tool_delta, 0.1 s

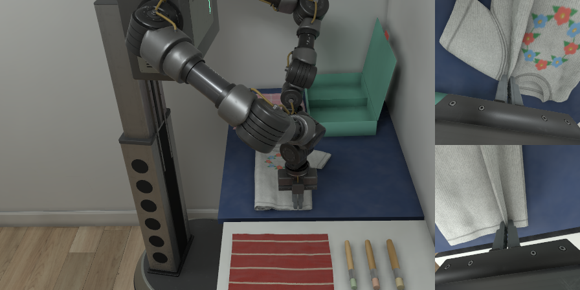R 144 1078 1193, 1 100 0, 100 -1 -7, 4. L 165 1078 1492, 0 100 -1, -100 1 8, 4. Base. Camera 1093, -5 57 82, 100 9 0

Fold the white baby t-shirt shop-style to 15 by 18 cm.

R499498503501500500499 L499500502500500500499 B500500500
